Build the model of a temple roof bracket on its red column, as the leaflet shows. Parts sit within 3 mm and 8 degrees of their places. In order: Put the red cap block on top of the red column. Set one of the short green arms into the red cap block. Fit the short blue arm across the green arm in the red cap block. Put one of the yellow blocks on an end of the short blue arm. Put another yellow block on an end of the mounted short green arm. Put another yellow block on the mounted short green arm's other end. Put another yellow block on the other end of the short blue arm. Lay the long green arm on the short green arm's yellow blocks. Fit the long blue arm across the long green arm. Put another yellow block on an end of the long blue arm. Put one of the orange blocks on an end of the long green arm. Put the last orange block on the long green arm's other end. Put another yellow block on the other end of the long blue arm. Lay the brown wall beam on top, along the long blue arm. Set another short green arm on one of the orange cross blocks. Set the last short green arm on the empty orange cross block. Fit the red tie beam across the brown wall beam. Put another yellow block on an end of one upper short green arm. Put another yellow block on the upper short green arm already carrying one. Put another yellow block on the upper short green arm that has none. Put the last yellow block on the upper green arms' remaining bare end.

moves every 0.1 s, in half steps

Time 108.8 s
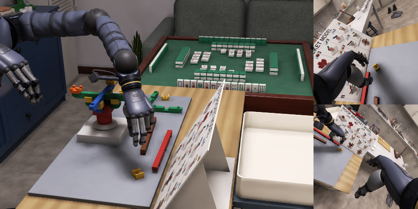C524 R415602504500600500596500473096t515488623i521606624m504606625r487607622l472604602e337597472 L483655542501600496462504592044t515483624i524424626m506424625r490460566l479461560e448593642

L510572439500482500500
L506564457499488499500e485550448
L503550479499492499500e490546472
L503528494e495530493
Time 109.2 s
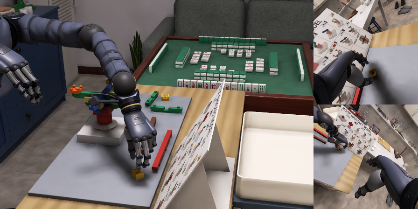C524 R416602504500600500596500473096t515488623i521606624m504606625r487607622l472604602e337597472 L484667534501600496454504589044t515483624i524424626m506424625r490460566l479461560e444603631

L500510500
hold
hold
L500520500t500496500i500505500m500504500
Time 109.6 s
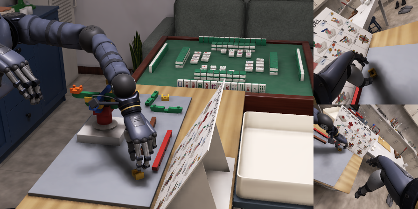C524 R415602504500600500596500473096t515488623i521606624m504606625r487607622l472604602e337598472 L484668533502600496454505589044t515483624i524424626m506424625r490460566l479461560e444605630

L499538501t500495500e497538500
L499544501i500505500m500504500e496548499
L501534501t500496500i500506500m500504500e494540500
L500520500t500496500i500506500m500504500
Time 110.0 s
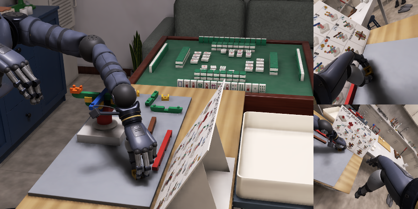C524 R416602504500600500596500473096t515488623i521606624m504606625r487607622l472604602e337597472 L484677534501600496454504589032t515477624i524432626m506429625r490460566l479461560e443613630

Li500506500m500504500
Lt500496500i500506500m500504500
Lt500501500i499501500m500504501
Lm500504500
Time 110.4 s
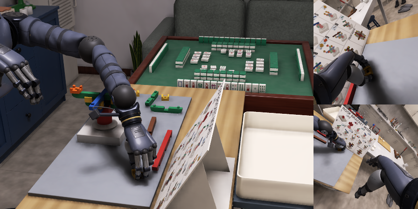C524 R415602504500600500596500473096t515488623i521606624m504606625r487607622l472604602e336597472 L484677534502600496454505589028t515477625i524435626m506434626r490460566l479461560e443614630

Lt500495499i499504499m500500499
L500498500t501489498i500507498m500501498r500500498l500499498
L500486500t501485497i500508498m500503498r500500497l501500497e502500504
L499470501t501487497r500500497l501500497e505496510
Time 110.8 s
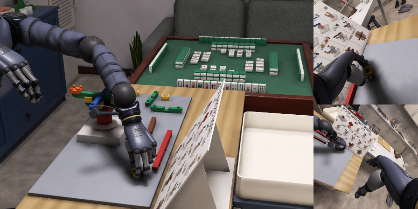C524 R416602504500600500596500473096t515488623i521606624m504606625r487607622l472604602e337598472 L484675533502600496454505589026t515475624i524436626m507434625r490460563l479461557e443614630

L495446509500496500500m499504499r500500497l501500497e511478524
L487426518500490500500i498508498r500500497
L473418532500482500500r500500497l500500498
L461418546500474500500t502488498m500505499r500500497l500500498
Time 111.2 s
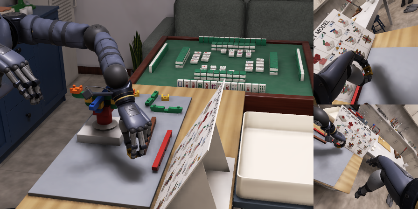C524 R416602504500600500596500473096t515488623i521606624m504606625r487607622l472604602e337598472 L480659539502600496446505584025t515475624i524436626m506434625r490460560l479461554e447606638

L456424557500468500500
L452432562501466501500r500499498l500499498
L446440565501464501500
L444444568501462501500e501444544
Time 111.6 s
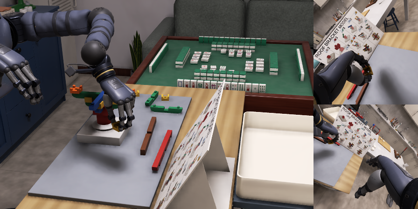C524 R416602504500600500596500473096t515488623i521606624m504606625r487607622l472604602e337598472 L469645552504600496426505567025t515476625i524436626m506434625r490459558l479460552e450594651

L444448571501460501500r499499499l500499499
L443452572503458500500
L440458575503458500500
L440466575501458501500r500499499l500499499
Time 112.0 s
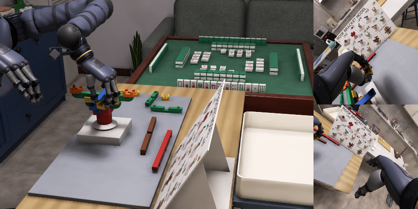C524 R415602504500600500596500473096t515488623i521606624m504606625r487607622l472604602e336597472 L457635568505600497409506541025t515476625i524436626m506434625r490459557l478459552e449584658

L442482569501460501500e492468515
L449496562503466503500e490464508
L469508537503478503500e494478503
L489514512e498496496
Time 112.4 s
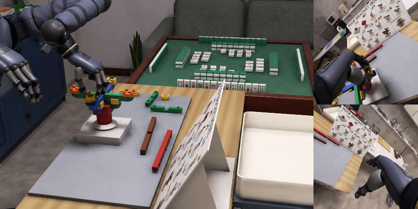C524 R415602504500600500596500473096t515488623i521606624m504606625r487607622l472604602e337597472 L448634579505600498402505522025t515476625i524436626m506434625r490458556l478458551e448578661

L499512501
hold
L500502500
hold
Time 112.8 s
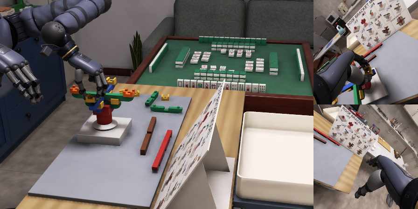C524 R415602504500600500596500473096t515488623i521606624m504606625r487607622l472604602e337598472 L448635579505600499402505522025t515476625i524436626m506434625r490458556l478458551e448578661

L500500500
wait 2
L499504499500494500500
L500508497499488501500
L500510497
